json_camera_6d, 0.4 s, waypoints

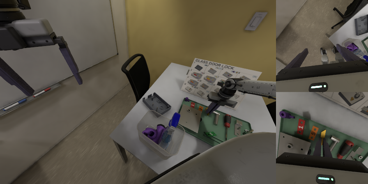R 518 144 676, -1 73 69, 94 25 -25, 7. L -266 -23 298, 0 73 68, 92 -27 29, 128. Base. Head -23 43. Camera 593, 0 -73 -68
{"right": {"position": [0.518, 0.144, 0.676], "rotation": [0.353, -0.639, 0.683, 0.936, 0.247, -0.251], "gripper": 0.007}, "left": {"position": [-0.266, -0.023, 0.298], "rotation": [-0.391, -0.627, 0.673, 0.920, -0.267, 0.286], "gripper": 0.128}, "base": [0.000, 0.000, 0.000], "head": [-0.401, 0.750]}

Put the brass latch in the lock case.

{"right": {"position": [0.513, 0.113, 0.650], "rotation": [0.344, -0.642, 0.685, 0.939, 0.242, -0.245], "gripper": 0.000}, "left": {"position": [-0.266, -0.022, 0.298], "rotation": [-0.391, -0.627, 0.673, 0.920, -0.267, 0.286], "gripper": 0.128}, "base": [0.000, 0.000, 0.000], "head": [-0.400, 0.750]}
